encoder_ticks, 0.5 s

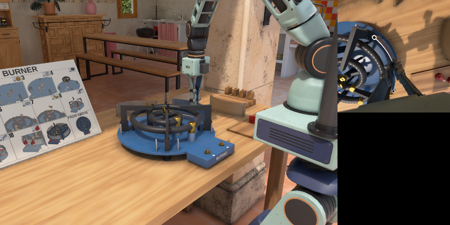R joints -44 35 -45 117 36 43 148, 454 51 99, 0 0 -100, 13 -99 0, 3. Torso joints 379. Base. Camera -341 820 462, 73 -59 -34, -63 -78 0
1546,2444,1531,3379,2460,2539,3737,3,379,0,0,2048

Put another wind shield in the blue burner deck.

1556,2456,1543,3381,2473,2527,3727,18,379,0,0,2048
